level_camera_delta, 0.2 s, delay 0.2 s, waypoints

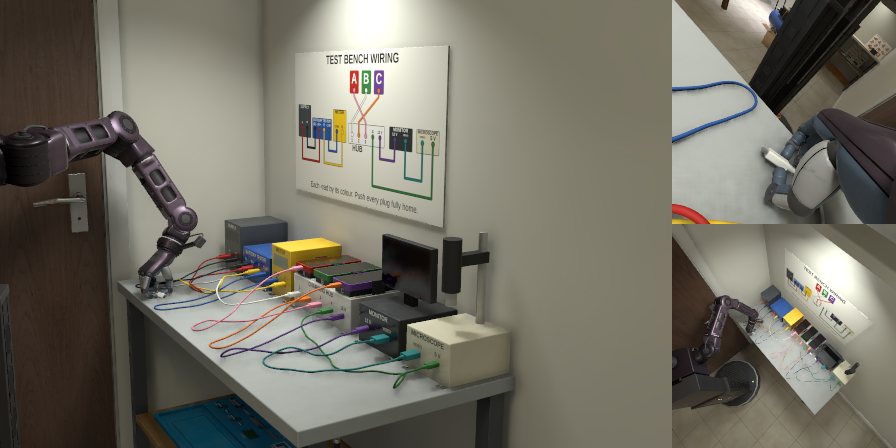R -425 526 1781, 6 100 -5, -70 0 -72, 5, tips 15 25 90, 15 49 91, 6 37 62, -8 34 55, -18 33 50. Base. Camera 523, 0 19 98, 100 0 0

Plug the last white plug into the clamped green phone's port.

R501503501500500500495t502521491i504482490m500500494r500500496l501500497 B500500500
